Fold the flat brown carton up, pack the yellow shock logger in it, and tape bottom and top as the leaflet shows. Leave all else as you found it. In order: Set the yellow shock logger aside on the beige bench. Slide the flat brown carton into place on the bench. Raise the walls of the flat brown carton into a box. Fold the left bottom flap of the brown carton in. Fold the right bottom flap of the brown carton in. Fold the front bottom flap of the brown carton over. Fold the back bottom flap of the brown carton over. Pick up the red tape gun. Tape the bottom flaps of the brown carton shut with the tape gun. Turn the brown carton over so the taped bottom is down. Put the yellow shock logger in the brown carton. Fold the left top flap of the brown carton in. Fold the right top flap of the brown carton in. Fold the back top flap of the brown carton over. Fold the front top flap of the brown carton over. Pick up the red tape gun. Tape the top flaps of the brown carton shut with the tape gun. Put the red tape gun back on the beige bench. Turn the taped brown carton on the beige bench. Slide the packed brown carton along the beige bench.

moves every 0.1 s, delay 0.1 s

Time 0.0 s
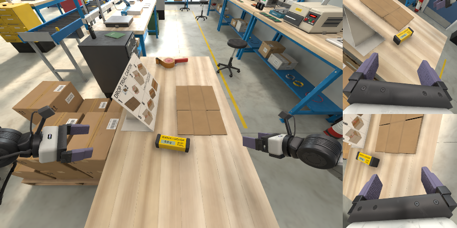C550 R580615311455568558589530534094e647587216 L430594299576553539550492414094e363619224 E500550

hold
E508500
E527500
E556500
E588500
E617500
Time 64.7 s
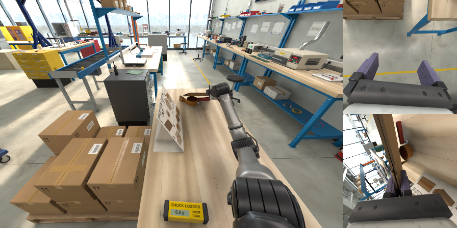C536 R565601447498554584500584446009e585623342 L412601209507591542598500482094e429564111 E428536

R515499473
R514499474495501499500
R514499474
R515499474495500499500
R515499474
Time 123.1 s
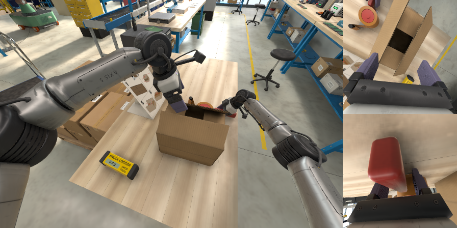C550 R574652378453587516467500406055e602601289 L506574327542591501503500400094e425550276 E488550

R500500500500500500460
R500500500500500500460
R500500500500500500467
hold
hold
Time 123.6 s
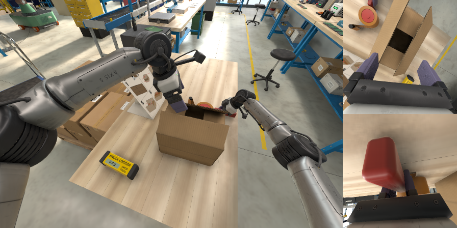C550 R573652378453587517467500406022e602601289 L506574327542591501503500400094e425550276 E488550

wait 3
R500490500
R500479500
R499467501
R499459502
R495449504502498502500
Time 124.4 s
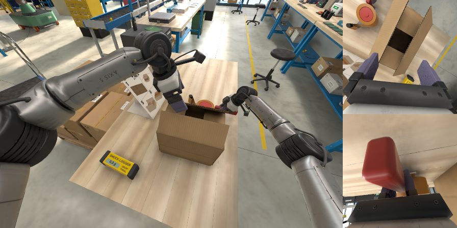C550 R573645378454587516467500406022e605598289 L506574327542591501503500400094e425550276 E488550

R490443505506494501500
R486444507516484499500
R483449508525474497500
R480453508529469495500
R478454509531469494500
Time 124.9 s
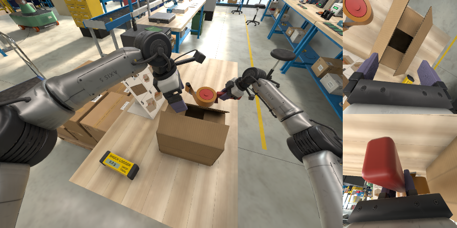C550 R568617380452585524490522403022e608588290 L506574327542591501503500400094e425550276 E488550

R476456511531470493500
R473458512531471491500
R470459513532472489500
R468461513532472488500
R467463513531473486500
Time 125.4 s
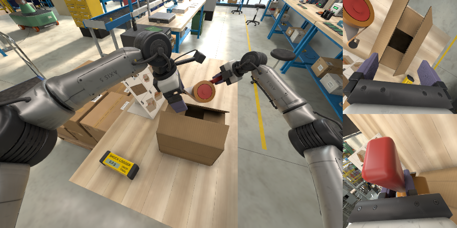C550 R554594386448574543548566442022e605583293 L506574327542591501503500400094e425550276 E488550

R466465514531475485500
R464467515532476483500
R463468515532477482500
R461470514532479480500
R462472514531480479500
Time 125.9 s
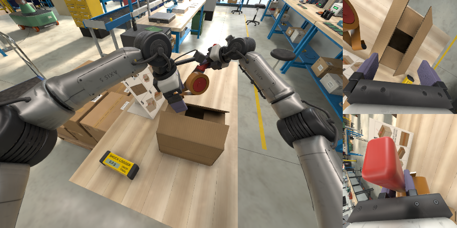C550 R535576394446561559581557515022e594576299 L506574327542591501503500400094e425550276 E488550

R468479512526484482500
R476485510519489487500
R487492505510494493500
hold
hold
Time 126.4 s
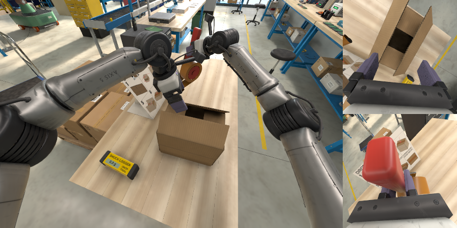C550 R520566400446549568583519552022e583572302 L506574327542591501503500400094e425550276 E488550

R501499500
hold
hold
R500499501
hold
R500498501
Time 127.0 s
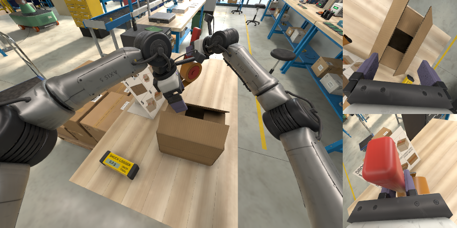C550 R520566400446549568583518553022e583572302 L506574327542591501503500400094e425550276 E488550

hold
hold
hold
B501503495
B506511482
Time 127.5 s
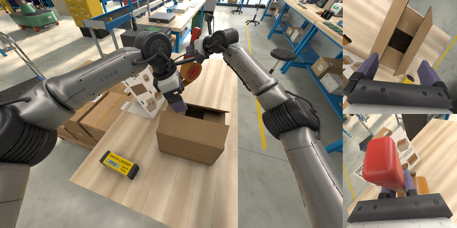C550 R520566400446549568583518553022e583572302 L506574327542591501503500400094e425550276 E488550

B513522465
R499499502501500500500 B518532449
B520537440
B519539438
B515537444
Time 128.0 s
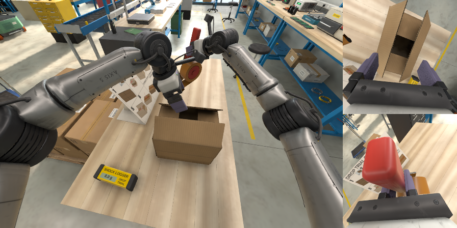C550 R520566400446549569583517553022e583572304 L506574327542591501503500400094e425550273 E488550

B510530456
B506518472
B502508487
B502508486
B505518472
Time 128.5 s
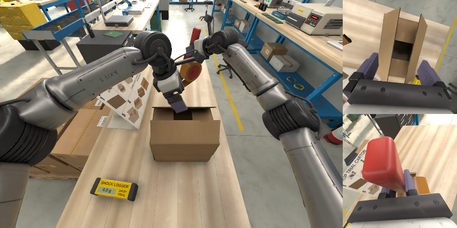C550 R520566400446549568583517553022e583572302 L506574327542591501503500400094e425550275 E488550

B507532454
B509541443
B508544438
R500498501 B505541441
B503534451
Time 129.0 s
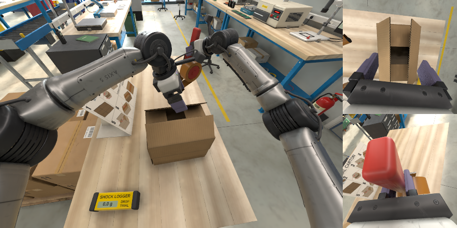C550 R520566400446549568583517553022e583572302 L506574327542591501503500400094e425550276 E488550

B501523467
B500511484
B500508489
B499516477
B499528458
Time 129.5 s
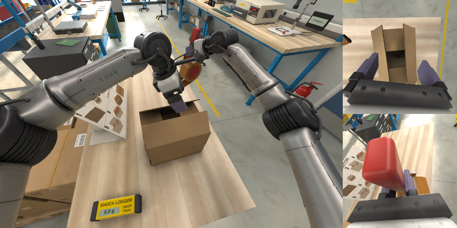C550 R519566400446549568583517553022e583572302 L506574327542591501503500400094e425550276 E488550

B498538445
B496544438
B494543439
B493537447
B494526461
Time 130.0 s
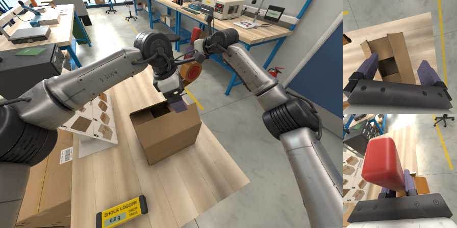C550 R520566400446549568583517553022e583572302 L506574327542591501503500400094e425550276 E488550

B496513479
hold
hold
hold
hold
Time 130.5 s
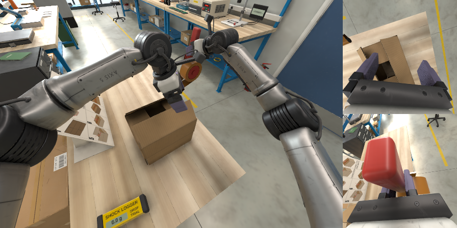C550 R520566400446549568583517553022e583572302 L506574327542591501503500400094e425550276 E488550

hold
hold
hold
R511500491499500502500 L487494500501494498500
R522502481498500503500 L473490498503487495500
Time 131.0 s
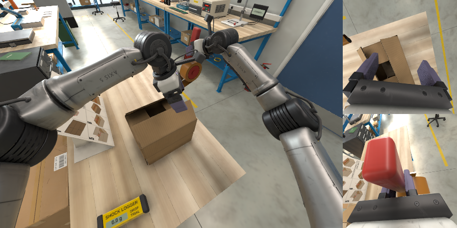C550 R520566400446549568583517553022e583572302 L506574327542591501503500400094e425550276 E488550

R532504472497500504500 L460492497503482493500
R535503467497500506500 L452498496503479491500
R539503467496500506500 L448502496503478489500
R538504467496499506500 L449506496503479489500
R531503472497499505500 L460509497502483491500
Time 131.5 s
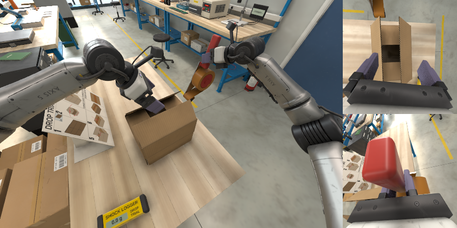C550 R538568384442548566581529551022e605578293 L481572325552582525540503408094e399551265 E488550

R523502480498500504500 L473511498501488493500
R513499490 L486507500501494495500
hold
hold
L500500501500500501500
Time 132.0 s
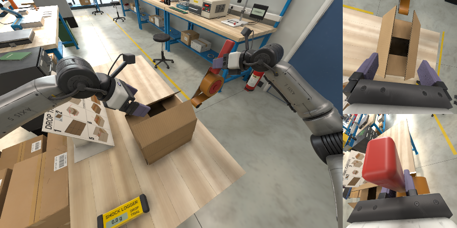C550 R546569376439547564579534550022e617581286 L471575324555576534553500415094e385557257 E488550

R501499500
hold
hold
L500500501
R501499500 L500500502
hold
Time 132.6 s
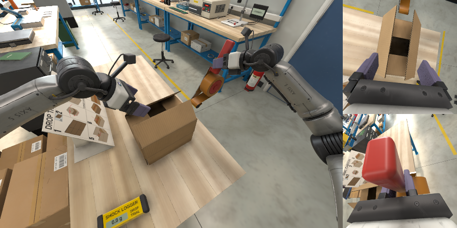C550 R546569376439547564579534550022e617581286 L471575324554577534553500415094e385556257 E488550

hold
hold
Le500504501
Le501517504
L501500500e503529507
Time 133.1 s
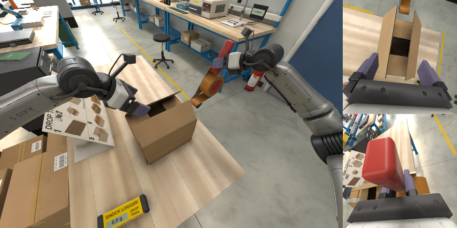C550 R546569376439547564579534550022e617581285 L471576325554577534553500415094e385557257 E488550

Le507532509
Le508532509
Le510532508
Le512531508
Le514531508
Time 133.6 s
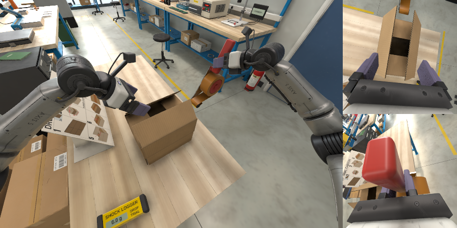C550 R546568376439547564579534550022e617580286 L471575325554577534553500415094e389572261 E488550

Le517531508
Le520532508
Le519526507
hold
L500500501
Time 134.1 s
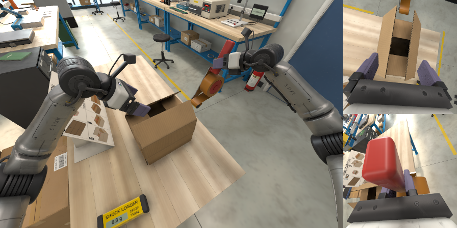C550 R546569376439547564579534550022e617581285 L471576325554577534553500415094e398590265 E488550

hold
hold
hold
L506524503500499500500e503518497
L511544506500499499489
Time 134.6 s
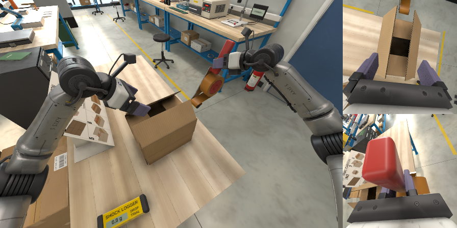C550 R546569376439547564579534550022e617581285 L471576325554577535553500415094e399590266 E488550

L510539504
L504520501500500500474
L499511501
L499509501500500500460
L500511500
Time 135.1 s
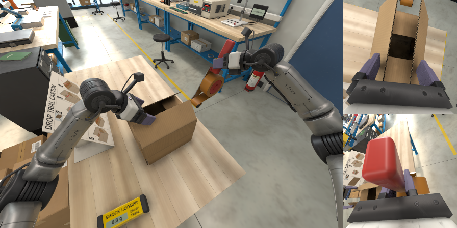C550 R546569376439547564579534550022e617581285 L474591326554576535554500416088e400600263 E488550

R499500499 L500512500500500500490
R494507496499500501500 L500515500500500500490
R488516493498500502500 L500518500500500500477
R485520491498500502500 L500525500
R485519490499500502500 L500529500
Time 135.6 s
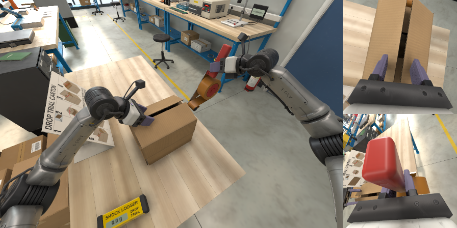C550 R543574374439547564579536550022e617582285 L474598327555576535554500416052e399604261 E488550

R488511491 L501521499
R490503493 L501510499
R490498493
R490498493
R494492495
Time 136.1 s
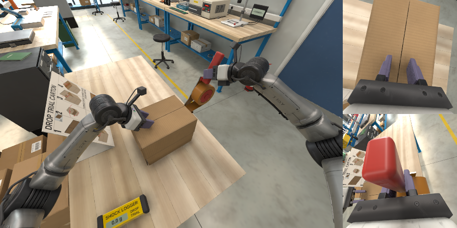C550 R536578370439546564579536550022e617585285 L474604327555576535554500416038e398608259 E488550

R497485498
R498481499498499503500
R498481499
R498481498
R498481498
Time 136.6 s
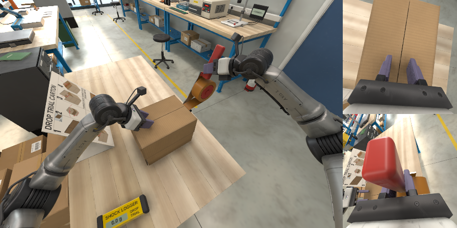C550 R536570370439547564579535550022e616582286 L474604326555576535554500416038e398608259 E488550

R494479496500500500500
R489478492502499497500
R484482490503499496500
R482487488503500496500
R481493487503500495500e493491505
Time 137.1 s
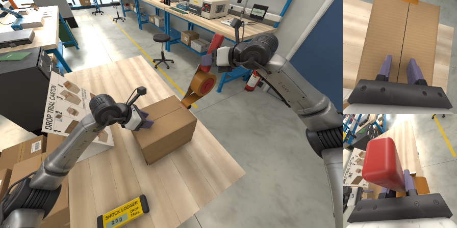C550 R532561367441548565581529551022e613577289 L474604327555576535554500416038e398608259 E488550

R478497485503499496500e494493504
R471500482501499497500
R464502478499499499500
R460505474498499500500
R460507473498499500500
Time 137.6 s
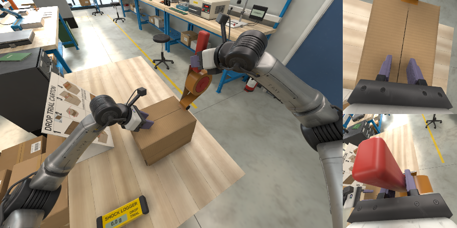C550 R520557360449548571584512553025e607573292 L474605327554576535554500416038e398608258 E488550

R460509473497498499500
R462510476496498499500
R480502487
hold
R500502499
